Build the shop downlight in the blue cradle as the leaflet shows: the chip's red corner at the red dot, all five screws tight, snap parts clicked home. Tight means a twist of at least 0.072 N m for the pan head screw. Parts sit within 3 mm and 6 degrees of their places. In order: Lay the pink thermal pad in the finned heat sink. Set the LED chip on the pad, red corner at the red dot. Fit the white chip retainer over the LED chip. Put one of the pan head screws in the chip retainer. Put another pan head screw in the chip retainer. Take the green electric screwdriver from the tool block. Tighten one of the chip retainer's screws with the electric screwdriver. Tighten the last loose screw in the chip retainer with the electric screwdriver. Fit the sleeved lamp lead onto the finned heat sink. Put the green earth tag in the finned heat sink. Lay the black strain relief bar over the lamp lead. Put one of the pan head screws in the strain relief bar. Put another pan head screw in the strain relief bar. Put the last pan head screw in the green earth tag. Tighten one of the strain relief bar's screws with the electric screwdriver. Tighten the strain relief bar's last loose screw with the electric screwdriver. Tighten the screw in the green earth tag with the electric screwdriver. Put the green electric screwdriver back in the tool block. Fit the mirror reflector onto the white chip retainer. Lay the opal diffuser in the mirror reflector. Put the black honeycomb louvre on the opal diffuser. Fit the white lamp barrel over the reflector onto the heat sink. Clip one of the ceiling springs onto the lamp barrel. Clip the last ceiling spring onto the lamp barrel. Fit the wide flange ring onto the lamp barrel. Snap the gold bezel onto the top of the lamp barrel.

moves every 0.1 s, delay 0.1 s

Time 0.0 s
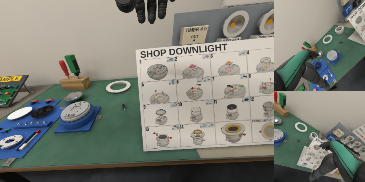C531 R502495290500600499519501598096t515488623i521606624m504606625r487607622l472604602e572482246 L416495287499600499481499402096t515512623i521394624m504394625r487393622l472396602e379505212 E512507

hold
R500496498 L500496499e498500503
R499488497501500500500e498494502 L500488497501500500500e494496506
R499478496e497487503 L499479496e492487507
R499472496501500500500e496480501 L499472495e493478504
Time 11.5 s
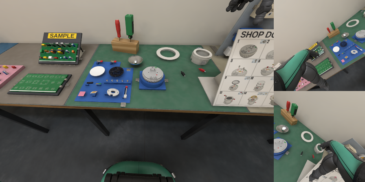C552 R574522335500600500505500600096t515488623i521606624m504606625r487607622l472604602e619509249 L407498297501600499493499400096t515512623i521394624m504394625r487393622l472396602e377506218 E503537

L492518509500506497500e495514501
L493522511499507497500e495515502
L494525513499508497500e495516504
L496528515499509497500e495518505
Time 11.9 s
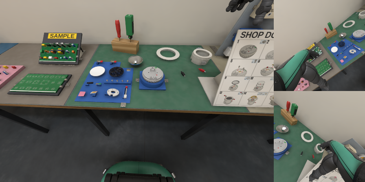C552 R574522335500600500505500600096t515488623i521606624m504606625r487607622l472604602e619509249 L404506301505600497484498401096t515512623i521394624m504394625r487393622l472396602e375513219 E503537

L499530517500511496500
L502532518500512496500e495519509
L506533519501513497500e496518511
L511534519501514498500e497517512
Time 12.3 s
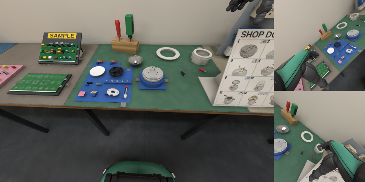C552 R574523335500600500505500600096t515488623i521606624m504606625r487607622l472604602e619509248 L404519308510599495469499405096t515512623i521394624m504394625r487393622l472396602e373521223 E503537

L516535520501515498500e498515516
L519534521501516498500e498515517
L522533520502516499500e498512517
L524532518503516500500e499510517
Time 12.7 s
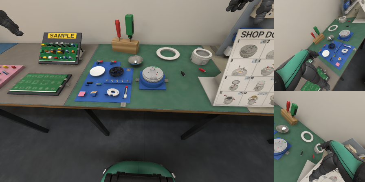C552 R574522335500600500505500600096t515488623i521606624m504606625r487607622l472604602e619509248 L410531315512599494451501413096t515512623i521394624m504394625r487393622l472396602e372526227 E503537

L526530516503516501500
L527530514502516501500
L527528513502515502500
L526526511503514502500e502504517
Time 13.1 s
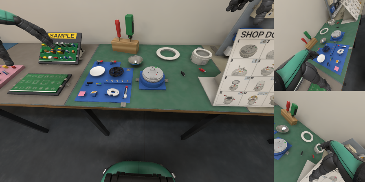C552 R574522335500600500505500600096t515488623i521606624m504606625r487607622l472604602e619509249 L420544322510599495433503426096t515512623i521394624m504394625r487393622l472396602e372529235 E503537

L524523509503513502500e502502515
L522521507503512503500e502500514
L519520505503511503500e502499513
Re499501500 L516517504502510503500e502491508
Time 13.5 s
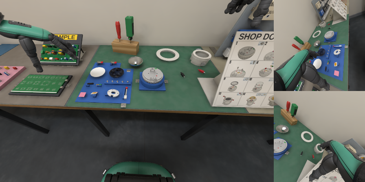C552 R574523336500600500505500600096t515488623i521606624m504606625r487607622l472604602e619509249 L430555326506600497420503440096t515512623i521394624m504394625r487393622l472396602e374532243 E503537

L513514504502508503500e501490507
L510512503502507503500e501492507
L508511501501506502500e501496506
L505508500501503501500e501498503
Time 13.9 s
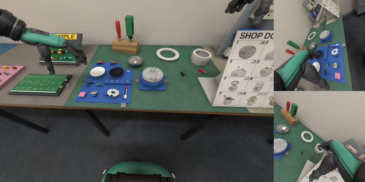C552 R574523336500600500505500600096t515488623i521606624m504606625r487607622l472604602e619509249 L435561328501600499412500452096t515512623i521394624m504394625r487393622l472396602e375528246 E503537

L503504500501502501500
hold
hold
L501500500
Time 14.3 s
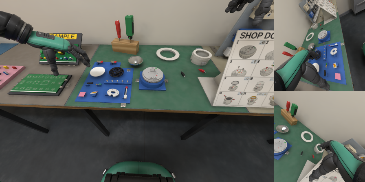C552 R574523336500600500505500600096t515488623i521606624m504606625r487607622l472604602e619509249 L437563328500600500411500454096t515512623i521394624m504394625r487393622l472396602e375528247 E503537

hold
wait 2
Li499500500m500510500r500504501
Li497500500m500534493r500524499l501512505
Li495500500m501555471r501557481l504543504
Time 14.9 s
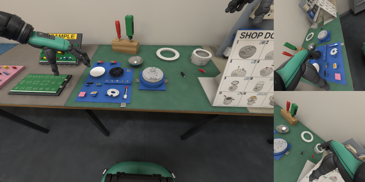C552 R574523336500600500505500600096t515488623i521606624m504606625r487607622l472604602e619509249 L437563328500600500411500454096t515512623i521394624m504400625r487396622l472396602e375528247 E503537

Li495500500m502548457r502559455l507562480
Lm502526462r503537450l505549456
Lm501507480r501511468l503521457
Lm500502493r501501489l500501476
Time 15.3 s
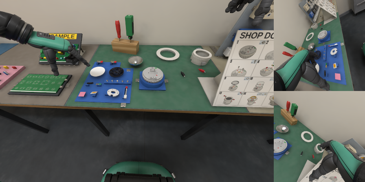C552 R574523336500600500505500600096t515488623i521606624m504606625r487607622l472604602e619509249 L437563328500600500411500454072t515512623i515395624m506455584r489460581l478460584e375528247 E503537

Lm500500495r500500497l501500495
Lr500500498l501500498
Lr500500498l500500498
Lr500500498l500499498
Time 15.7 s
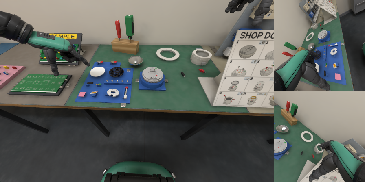C552 R574523336500600500505500600096t515488623i521606624m504606625r487607622l472604602e619509249 L437563328500600500411500454072t515512623i515395624m506456575r490461569l479462561e375528247 E503537

hold
Lt500498501i500506502r500499498
L499495499500498500500t500493502i500513502r500499499
L499490499500495500500t500488501i500516498
L498496498500489500500t500487501i500512496
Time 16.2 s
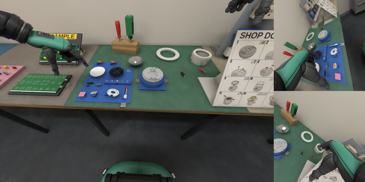C552 R574523336500600500505500600096t515488623i521606624m504606625r487607622l472604602e619509248 L437562328500600500412500452062t515508624i515405626m506456574r490460566l479461560e375528247 E503537

L497509497500484500500i500509489
L496519496500481500500i501511485
L496522496501480500500t500499497i501510487
L496521496501480500500t500495492i501508493
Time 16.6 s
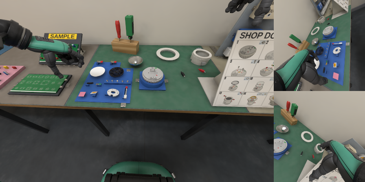C552 R574523336500600500505500600096t515488623i521606624m504606625r487607622l472604602e619509249 L435566327500600500425500434042t515497625i516422611m506456574r490460566l479461560e374529242 E503537

L496520496501480500500t500490485i500502499
L497518497501480500500t500489484i500503500
L497516497501480500500t501490489
L497514497500480500500t500500502i501503499
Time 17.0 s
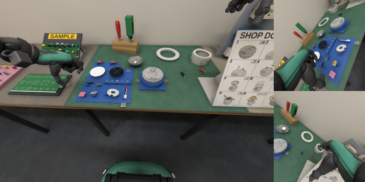C552 R574523336500600500505500600096t515488623i521606624m504606625r487607622l472604602e619509249 L434574325500600501446501416028t516485609i516427608m506456574r490460566l479461560e373532236 E503537

L496512496500480500500t500493501i501509497m500500498r500500498l500500498
L496511496500480500500t500498498i500499500m500501500r500500499l501500500
L496510496500480500500t500500496l500500501
L497515497500481501500t500503497i499495501m500500501r500500501l500500501
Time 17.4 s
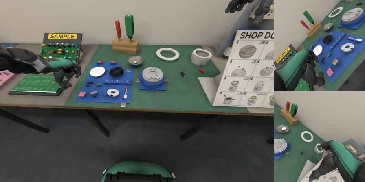C552 R574523336500600500505500600096t515488623i521606624m504606625r487607622l472604602e619509249 L432579324499600501475501403022t516480607i517429607m506457574r490460565l479461559e372533234 E503537

L497523497500482501500t501498499
L498529498500487500500
L499532499500492500500
L499530499t500499500
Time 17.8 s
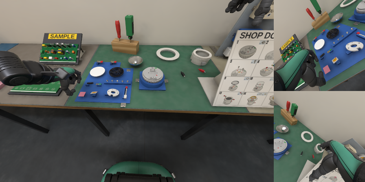C552 R574523336500600500505500600096t515488623i521606624m504606625r487607622l472604602e619509249 L431590323499600501494501400022t517479606i517427607m506456574r490460566l479461560e372533235 E503537

L500525499
L500516500
hold
hold
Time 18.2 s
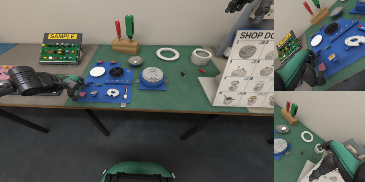C552 R574523336500600500505500600096t515488623i521606624m504606625r487607622l472604602e619509249 L431597323498600501495501400021t517479606i517427607m506456574r490460566l479461560e373534236 E503537

hold
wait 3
L500504499
L499508499
L499508499
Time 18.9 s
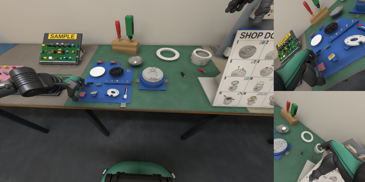C552 R574523336500600500505500600096t515488623i521606624m504606625r487607622l472604602e619509249 L431598323498600501495501400021t517479606i517427607m506456574r490460566l479461560e373534236 E503537

L500504500
hold
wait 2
Lt500495500i500505500
hold
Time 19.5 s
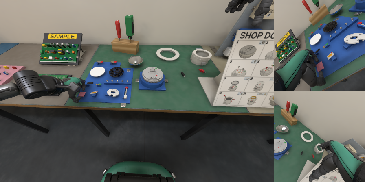C552 R574523336500600500505500600096t515488623i521606624m504606625r487607622l472604602e619509249 L431600323498600501495501400021t517478606i517427607m506456574r490460566l479461560e373534237 E503537

hold
Li501505500
hold
Lt501498500i501505500
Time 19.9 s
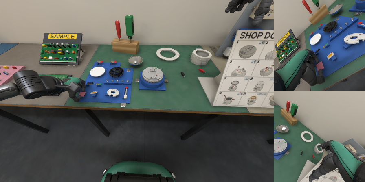C552 R574523336500600500505500600096t515488623i521606624m504606625r487607622l472604602e619509249 L431600323498600501495501400013t517473607i518434607m506456574r490460566l479461560e373534237 E503537

Lt500501500i499500500
Lt500498499i500502499m500500498r500500499l500500499
Li500503498m500500497r500500497l501500497
Lt501497499i501504499m500500497
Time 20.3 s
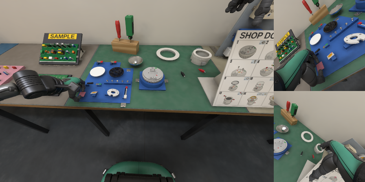C552 R574523336500600500505500600096t515488623i521606624m504606625r487607622l472604602e619509249 L431600323498600501495501400013t517474607i518435608m506456574r490460566l479461560e373534237 E503537

Lt500497499m500500497r500500497l501500497
Lm500500497r500500497l500500498
Lm500500497r500500497l500500498
Lm500500497r500500497l500500498
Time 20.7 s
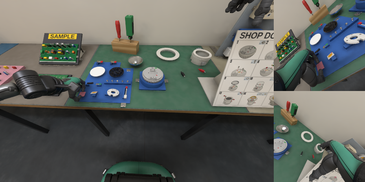C552 R574523336500600500505500600096t515488623i521606624m504606625r487607622l472604602e619509249 L431600323498600501495501400012t518473607i518435608m506456570r490460562l479461556e373534237 E503537

hold
Lm500499498r500499499l500499498
L500495500
L501487500
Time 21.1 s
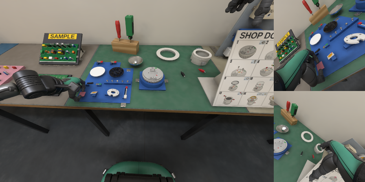C552 R574523336500600500505500600096t515488623i521606624m504606625r487607622l472604602e619509249 L431600323498600501495501400012t518473607i518435608m506456566r490460559l479460553e373534237 E503537

L508477502500504500500i500505498m500500499r499499499l500499500
L516472504500508500500
L527475508500513500500
L534482511500517500500
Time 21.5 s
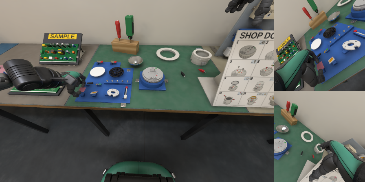C552 R574523336500600500505500600096t515488623i521606624m504606625r487607622l472604602e619509249 L437590325498600501485501401012t518473607i517435608m506455565r490459558l478459553e373533240 E503537

L538486512500520500500
L538486512500520500500
L539486511500519499500
L539487511500519499500e513492532
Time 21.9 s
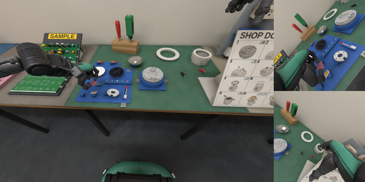C552 R574523336500600500505500600096t515488623i521606624m504606625r487607622l472604602e619509249 L450585329498600501462501408012t518473607i517435608m506456565r490459558l478459553e376532249 E503537

L539488511500519500500
L538488512500520500500
L538490511500520499500
L538492511500519499500
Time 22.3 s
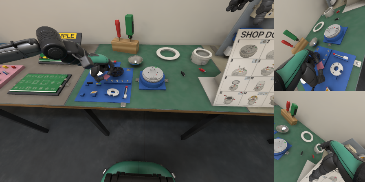C552 R574522335500600500505500600096t515488623i521606624m504606625r487607622l472604602e619509248 L468579334499600501435500424012t518473607i517435608m506456565r490459558l478459553e383528265 E503537

L538493511500519500500
L539493511500519500500
L539495511500519500500
L538497511500519500500e529499527
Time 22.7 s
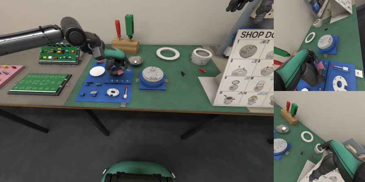C552 R574522335500600500505500600096t515488623i521606624m504606625r487607622l472604602e619509248 L482577338499600501419500441012t518473607i517435608m506456565r490459558l478459553e391528275 E503537

L538498511500519499500e531500526
L538498511501519499500
L538501510500520500500
L539501511500520500500
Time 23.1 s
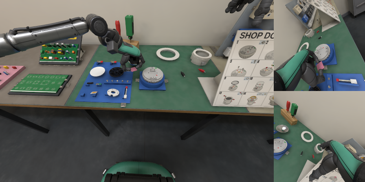C552 R574523336500600500505500600096t515488623i521606624m504606625r487607622l472604602e619509249 L497577342500600500406500465012t518473607i517435608m506456565r490459558l478459553e404529286 E503537

L539501511500519500500
L538502511501519500500
L536505510501518500500e545506515
L532511509500516500500e544507511
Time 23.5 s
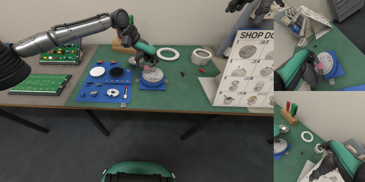C552 R574523336500600500505500600096t515488623i521606624m504606625r487607622l472604602e619509249 L513578347499600500400499492012t518473607i517435608m506456565r490459558l478459553e421532295 E503537

L520517506500510500500e529509506
L509519503501505500500e514510502
L502514501e503507500
Le500502500
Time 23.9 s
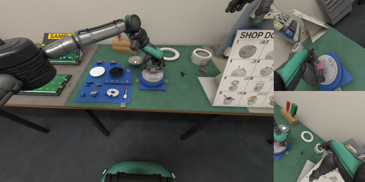C552 R574523336500600500505500600096t515488623i521606624m504606625r487607622l472604602e619509248 L520585349499600500400499505012t518473607i517435608m506456565r490459558l478459553e434536298 E503537

hold
hold
hold
hold
hold
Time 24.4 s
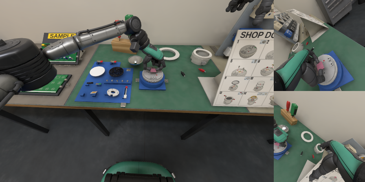C552 R574523335500600500505500600096t515488623i521606624m504606625r487607622l472604602e619509248 L521585349499600501400499505012t518473607i517435608m506456565r490459558l478459553e434536298 E503537

L500502500502502498500
L501504500504504497500
L500506499504504498500
L500507499503503499500
L500506500502502499500
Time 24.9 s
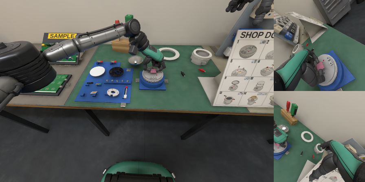C552 R574523335500600500505500600096t515488623i521606624m504606625r487607622l472604602e619509248 L521587349502600505400502509012t518473607i517435608m506456565r490459558l478459553e433538298 E503537

L501504500
Lt498498499
hold
hold
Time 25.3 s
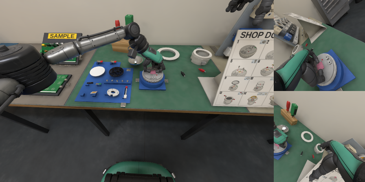C552 R574523335500600500505500600096t515488623i521606624m504606625r487607622l472604602e619509248 L521588349503600506401502511012t517473607i517435608m506456565r490459558l478459553e433539298 E503537

hold
hold
Lt500499499i501503499
Lt501500500i500501500
Lt500501500i500499500
